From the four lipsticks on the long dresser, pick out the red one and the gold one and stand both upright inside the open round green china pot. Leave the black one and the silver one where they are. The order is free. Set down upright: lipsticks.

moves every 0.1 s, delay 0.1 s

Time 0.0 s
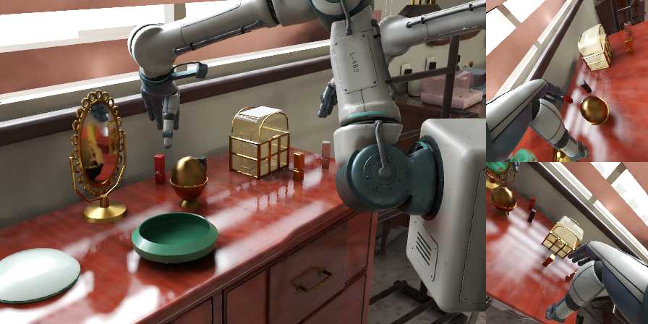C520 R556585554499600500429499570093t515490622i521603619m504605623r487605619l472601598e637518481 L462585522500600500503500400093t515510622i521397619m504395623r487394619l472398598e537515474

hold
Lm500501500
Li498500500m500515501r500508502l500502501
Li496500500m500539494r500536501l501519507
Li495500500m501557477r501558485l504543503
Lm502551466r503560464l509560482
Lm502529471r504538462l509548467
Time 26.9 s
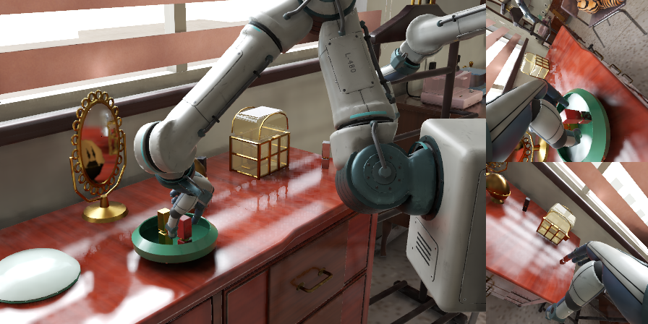C520 R573585554500600500432500573093t515490622i521603619m504605623r487605619l472601598e648514477 L473614474471594519445500416031t515488622i515419623m507466577r492471571l483470562e530515472

Lm500499505r500499503l500499502
L499493500i500501500m499498504r500499503l500499502
L499482500r500499503l500499502
L502467498m500499503r499499503l500499502
L505455496r499500503l500499505
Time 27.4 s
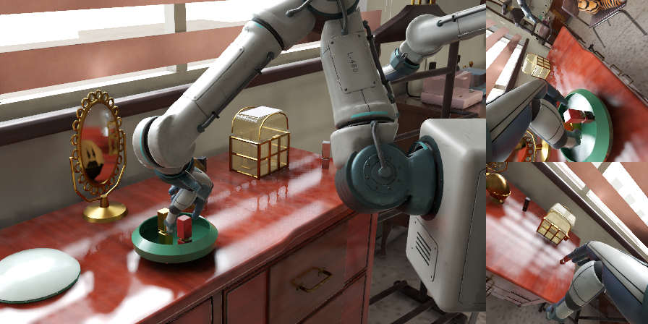C520 R573585554500600499432501573093t515490622i521603619m504605623r487605619l472601598e648514477 L473610474471594519445500416032t515488622i515418623m506465585r492469575l482468566e533514471

L512451492e535494495
L520454488r500500501e538497497
L522463488e533499496
L518474490e524501499
L511486493e512502502
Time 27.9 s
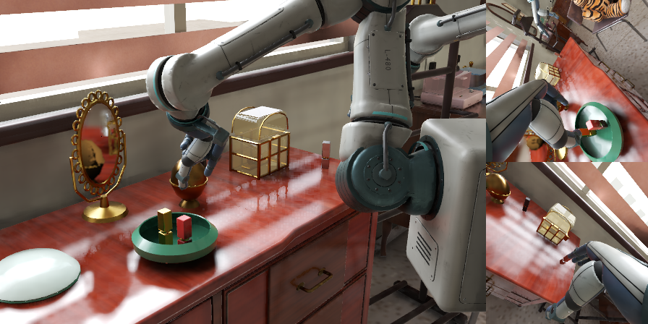C520 R573585554500600499432501573093t515490622i521603619m504605623r487605619l472601598e648514477 L480587470470594519446499416032t515488622i515418623m507464587r491469579l482468570e551511468

L504495497
hold
hold
hold
hold
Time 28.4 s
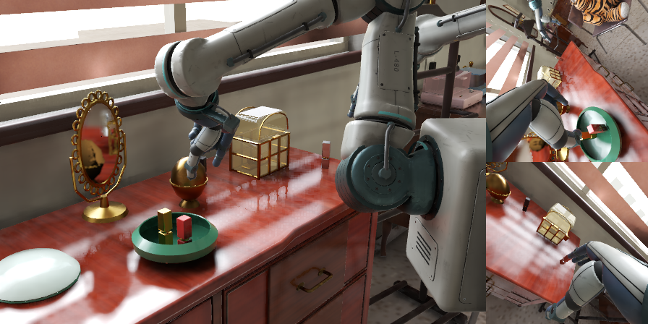C520 R573585554500600499432500573093t515490622i521603619m504605623r487605619l472601598e648514477 L483583468471594518445500416032t515488622i515418623m507464587r491469579l482468570e555512469

hold
hold
hold
hold
hold
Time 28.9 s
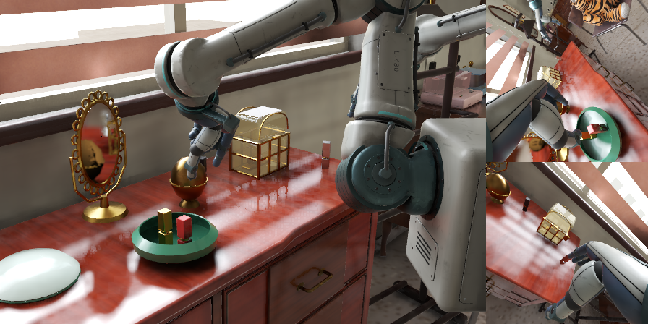C520 R573585554500600499432500573093t515490622i521603619m504605623r487605619l472601598e648514477 L483583468471594519445500416032t515488622i515418623m507464587r491469579l482468570e555512469

hold
